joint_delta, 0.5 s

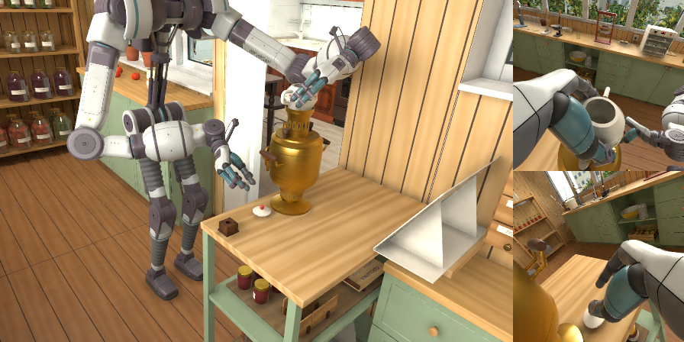R joints 22 29 -53 117 -38 -86 146, 585 -98 105, 78 27 -57, 33 -94 0, 14, tips 21 34 153, 23 82 155, 9 54 93. L joints 70 27 -39 82 101 -94 -7, 674 46 407, -57 -25 -78, -40 92 0, 95, tips 21 -2 153, 34 -118 155, 9 -119 154. Torso joints 540. Base. Camera 1365 -955 708, -59 68 -43, 74 67 5

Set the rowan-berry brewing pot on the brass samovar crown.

R500500500500500500500499t500499500i500500500m500500500 L500500500500500500500523t500515498i500491500m500488500 B500500500
